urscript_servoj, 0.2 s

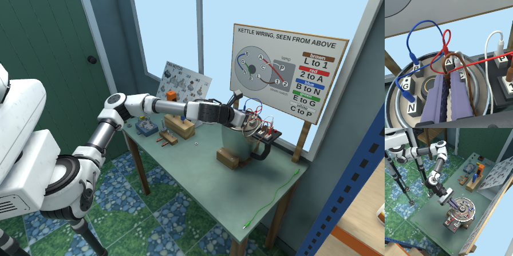R joints -69 102 81 109 134 72 106, 867 187 256, 80 38 -47, 43 -90 0, 7. Torso joints 561. Base. Camera 503 -428 726, 19 78 -60, 96 -27 -5
servoj([-1.2039, 1.7808, 1.4059, 1.9022, 2.3416, 1.2615, 1.8462])
rq_move(239)
set_torso([0.561])
set_base([0.000, 0.000, 0.0000])

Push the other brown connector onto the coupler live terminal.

servoj([-1.2029, 1.7756, 1.4147, 1.9036, 2.3517, 1.2585, 1.8409])
rq_move(255)
set_base([0.000, 0.000, 0.0001])
